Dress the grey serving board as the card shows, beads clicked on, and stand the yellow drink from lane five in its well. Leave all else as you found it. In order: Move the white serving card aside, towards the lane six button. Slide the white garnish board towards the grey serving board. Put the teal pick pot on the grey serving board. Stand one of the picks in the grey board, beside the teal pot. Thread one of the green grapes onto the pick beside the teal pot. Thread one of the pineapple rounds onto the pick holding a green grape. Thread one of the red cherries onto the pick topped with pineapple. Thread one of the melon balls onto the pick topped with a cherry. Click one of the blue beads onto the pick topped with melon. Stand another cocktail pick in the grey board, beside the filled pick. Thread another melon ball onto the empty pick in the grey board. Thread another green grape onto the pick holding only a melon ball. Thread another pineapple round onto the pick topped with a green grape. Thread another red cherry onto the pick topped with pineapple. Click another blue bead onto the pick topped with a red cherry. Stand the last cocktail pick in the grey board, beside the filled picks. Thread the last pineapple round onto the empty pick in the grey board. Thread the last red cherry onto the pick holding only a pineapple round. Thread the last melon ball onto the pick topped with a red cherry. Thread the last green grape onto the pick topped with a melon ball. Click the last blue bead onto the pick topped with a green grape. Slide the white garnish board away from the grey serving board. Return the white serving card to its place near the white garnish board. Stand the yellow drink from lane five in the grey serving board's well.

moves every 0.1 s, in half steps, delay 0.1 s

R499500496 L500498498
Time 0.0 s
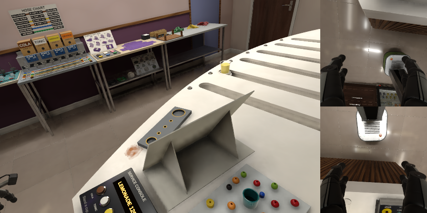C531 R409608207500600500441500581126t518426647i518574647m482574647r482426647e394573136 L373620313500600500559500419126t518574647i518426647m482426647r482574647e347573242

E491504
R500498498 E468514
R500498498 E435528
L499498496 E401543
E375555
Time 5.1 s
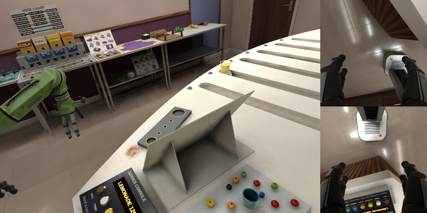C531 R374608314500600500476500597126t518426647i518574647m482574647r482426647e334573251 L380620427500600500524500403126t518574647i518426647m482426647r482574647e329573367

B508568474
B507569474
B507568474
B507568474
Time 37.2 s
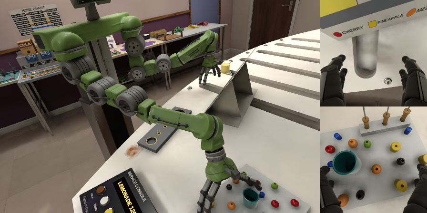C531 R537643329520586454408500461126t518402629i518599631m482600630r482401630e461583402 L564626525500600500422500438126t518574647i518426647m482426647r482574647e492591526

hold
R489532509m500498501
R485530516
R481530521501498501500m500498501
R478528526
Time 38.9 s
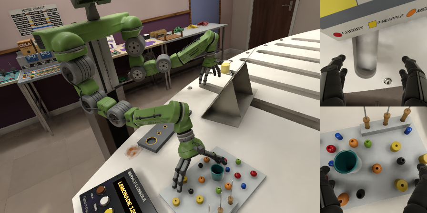C531 R517643355525586455412501453126t518402629i518599631m482600630r482402632e438609422 L564626524500600500422500438126t518574647i518426647m482426647r482574647e492591526

R449524564502496504500
R450524566502496504500m500496503
R449524567501494501500r500501501
R450522566501494501500r500502501
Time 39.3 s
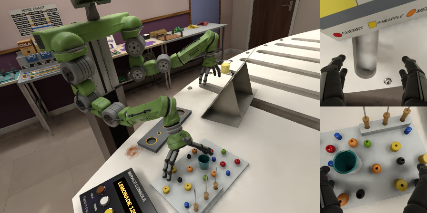C531 R507643369526586456414500450126t518402629i518599631m482600630r482401631e425615432 L564626524500600500422500438126t518574647i518426647m482426647r482574647e492591526

R453522560m500496502
R460522550503496503500
R468522538
R476522529m500497502
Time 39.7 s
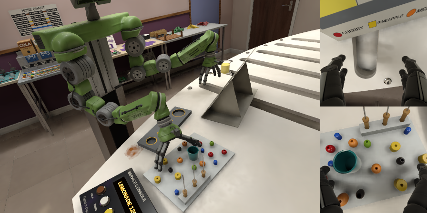C531 R500643379527586457415500447126t518402629i518599631m482599631r482401631e418617437 L564626524500600500422500438126t518574647i518426647m482426647r482574647e492591526

R484522520501498501500
hold
hold
hold
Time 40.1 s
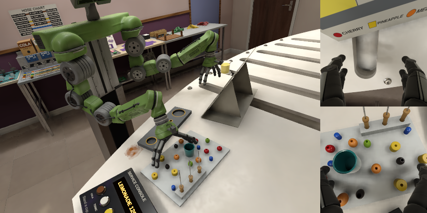C531 R497643382527586457416500446126t518402629i518599631m482599631r482401631e415617439 L564626524500600500422500438126t518574647i518426647m482426647r482574647e492591526

R493518505 L499496499
R493510505 L499486499
R494496503e490476505 L497474500e500476500
R494478503e490456505 L497460500e500462500
R494456503e494448503 L497448500e500450500
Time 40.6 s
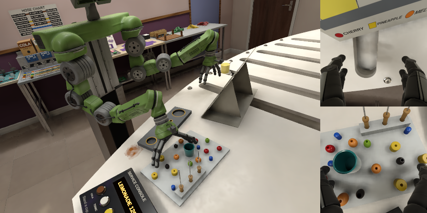C531 R497642383526587458416500446126t518402629i518599631m482597632r482403632e414613439 L564623524500600500422500438126t518574647i518426647m482426647r482574647e492586526

R496442502m500501499r500499499e500450500 L494442500e503448500
R497440500m500502499r500498499e501448499 L497440500e503450500
R499448499e501450499 L497448500e503454500
R499452499m500502499r500498499e501452499 L497452500e503454500
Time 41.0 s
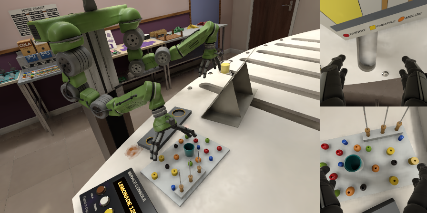C531 R497631383527587458416500446126t518402629i518599631m482598632r482402632e414602439 L564611524500600500422500438126t518574647i518426647m482426647r482574647e492575526

R497454500e500452500 L497452500e501454499
R497450500e500452500 L497450500e503454500
R497450500e501452499 L497448500e503454500
R497450500e501452499 L497450500e503454500
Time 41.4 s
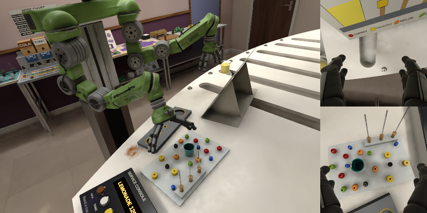C531 R497621383527587458416500446126t518402629i518599631m482599631r482401631e414592439 L564601524500600500422500438126t518574647i518426647m482426647r482574647e492565526

R497454500e500452500 L496452499e501454499
R497454500e501452499 L496452499e501456499
R497454500e501454499 L497452500e501456499
R497456500e500454500 L497458500e500456500
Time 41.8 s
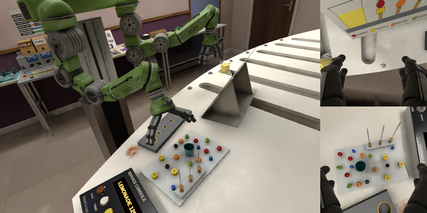C531 R497611383527587458416500446126t518402629i518599631m482599631r482401631e414582439 L564591524500600500422500438126t518574647i518426647m482426647r482574647e492556526

R497468500e499462501 L497468500e500466500
R497484500e499476501 L497482500
R497496500e499492501
Re501500499 L497498500
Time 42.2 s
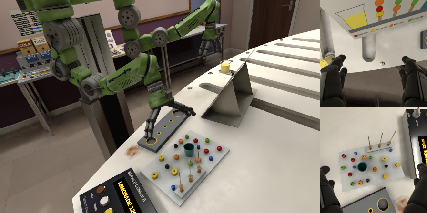C531 R497606383527587458416500446126t518402629i518599631m482599631r482401631e413577439 L564586524500600500422500438126t518574647i518426647m482426647r482574647e492551526

hold
hold
hold
Rt500502501i500499501m500499501r500501501
Rt500507506i500493505m500493505r500507505
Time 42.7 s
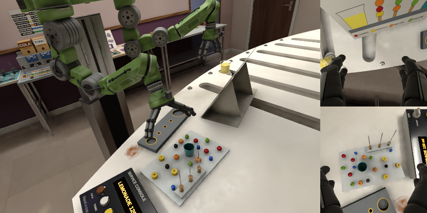C531 R497606383527587458416500446126t518402629i518599631m482599631r482401631e413577439 L564586524500600500422500438126t518574647i518426647m482426647r482574647e492551526

R497498500t500515512i500484511m500484511r500516511
Rt500521515i500479514m500478514r500521514
Rt500518512i500481511m500481511r500519511
hold
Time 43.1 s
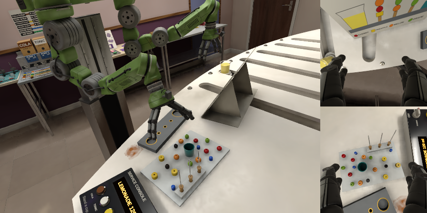C531 R497606383527587458416500446126t518419643i518583642m482583642r482417642e413577439 L564586524500600500422500438126t518574647i518426647m482426647r482574647e492551526

Rt500504502
Ri500498501
hold
R500500500500504500500t500505500i500494500m500493500r500506500
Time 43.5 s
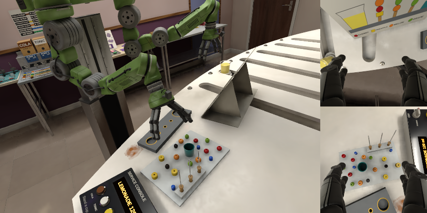C531 R497606383527587458416500446126t518426647i518574646m482575646r482426646e414577439 L564586524500600500422500438126t518574647i518426647m482426647r482574647e492551526

R503504500500512500500t500511500i500488500m500488500r500512500
R508510500499522499500t500511500i500488500m500488500r500512500
R513514501499530499500t500509500i500489500m500488500r500511500
R516516501499536499500t500506500i500489500m500488500r500512500 L497498500
